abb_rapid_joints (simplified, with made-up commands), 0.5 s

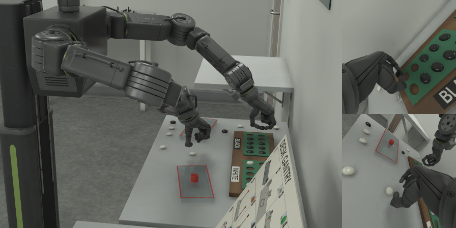R joints 85 27 -114 111 48 -36 45, 435 26 815, 0 0 -100, 50 87 0, 17, tips 14 19 91, 14 60 92, 6 36 62, -8 34 55, -18 33 50. L joints 85 36 -111 78 58 -39 56, 646 188 821, 0 1 -100, -99 13 1, 9, tips 15 -24 90, 15 -53 92, 6 -37 56, -8 -34 50, -18 -34 45. Torso joints 690. Base. Camera 588 -1481 1456, -14 93 -33, 99 16 1
T_ROB_R: MoveAbsJ [84.9,27.4,-114.2,110.6,47.6,-36.4,45.0], v10, fine, tool0;
T_ROB_R: g_MoveTo 16.8;
T_ROB_R: Set_thumb [13.7,18.9,90.6];
T_ROB_R: Set_index [14.1,60.1,91.8];
T_ROB_R: Set_middle [5.6,36.5,62.2];
T_ROB_R: Set_ring [-8.3,33.6,55.0];
T_ROB_R: Set_little [-17.9,32.7,49.9];
T_ROB_L: MoveAbsJ [85.3,36.1,-111.1,77.7,58.3,-39.2,55.5], v10, fine, tool0;
T_ROB_L: g_MoveTo 8.7;
T_ROB_L: Set_thumb [14.9,-23.7,90.5];
T_ROB_L: Set_index [15.4,-52.9,91.9];
T_ROB_L: Set_middle [5.6,-37.0,55.8];
T_ROB_L: Set_ring [-7.9,-34.5,49.6];
T_ROB_L: Set_little [-18.2,-34.4,45.4];
Set_torso [690.3];
Set_base [0.0,0.0,0.0];

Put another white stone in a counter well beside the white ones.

T_ROB_R: MoveAbsJ [83.6,27.4,-114.2,110.6,46.3,-36.5,45.3], v20, fine, tool0;
T_ROB_R: Set_thumb [14.2,19.0,90.6];
T_ROB_R: Set_middle [5.6,36.6,61.7];
T_ROB_R: Set_ring [-8.3,33.6,55.1];
T_ROB_R: Set_little [-17.4,32.9,49.3];
T_ROB_L: MoveAbsJ [84.6,36.1,-111.0,77.2,59.0,-37.5,53.7], v20, fine, tool0;
T_ROB_L: g_MoveTo 5.8;
T_ROB_L: Set_thumb [14.8,-24.9,89.5];
T_ROB_L: Set_index [15.9,-49.2,90.4];
T_ROB_L: Set_middle [5.6,-37.0,56.1];
T_ROB_L: Set_ring [-8.0,-34.6,49.5];
T_ROB_L: Set_little [-18.0,-34.4,45.5];
